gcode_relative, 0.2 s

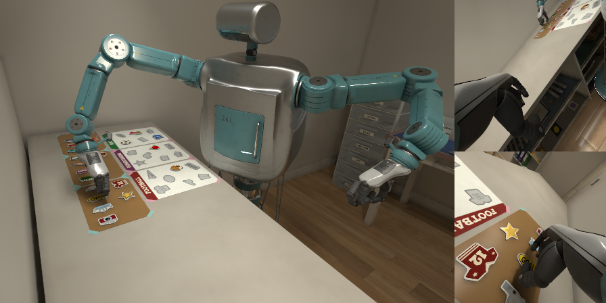R 525 -273 19, 0 0 -100, 36 93 0, 17, tips 17 24 107, 17 70 108, 6 43 74. L 273 459 132, 0 0 -100, -77 64 0, 28, tips 16 -17 107, 16 -76 107, 6 -44 75. Base. Camera 983 429 535, -80 -44 -41, -51 86 7

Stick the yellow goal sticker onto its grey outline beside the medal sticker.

T1 G91 G1 X-0.1 Y0.1 Z-7.2 A0.2 B0.2 C-0.2 S17.8
T2 G91 G1 X0.0 Y0.0 Z0.0 A0.0 B0.0 C0.0 S28.3
